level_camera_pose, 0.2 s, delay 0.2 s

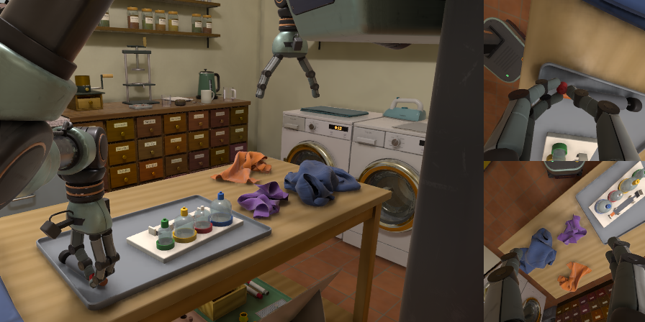R 120 88 986, 0 100 0, -99 0 -17, 126, tips 0 -75 146, 12 74 147, -12 74 147. L -261 384 606, 0 100 0, -85 0 52, 5, tips 0 11 145, 12 -14 147, -12 -9 145. Base. Camera 429, 0 27 96, 100 -2 0
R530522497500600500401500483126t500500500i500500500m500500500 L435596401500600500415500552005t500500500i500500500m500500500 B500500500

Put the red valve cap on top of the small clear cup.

L444582415500600500415500552000t500496499i500507498m500501500
